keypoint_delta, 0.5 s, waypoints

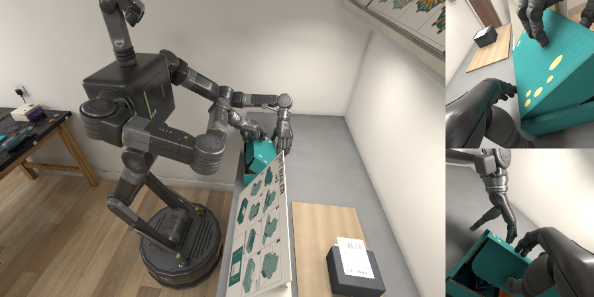R 112 639 824, 22 97 -2, 97 -22 -6, 45, tips 15 16 124, 24 76 125, 7 76 125, -10 41 61, -21 40 55. L 225 732 878, -23 97 -6, -11 4 99, 96, tips 15 12 123, 21 -106 124, 4 -106 125, -13 -107 122, -28 -102 104. Base. Camera 1606, -3 64 77, 100 4 0

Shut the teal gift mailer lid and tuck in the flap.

R519520498472500502490508500t500496500i500505500m500505500r500500499l500500499 L500500500500500500499500500t500500500i501500500m500500500r500500500l500498499 B500500500
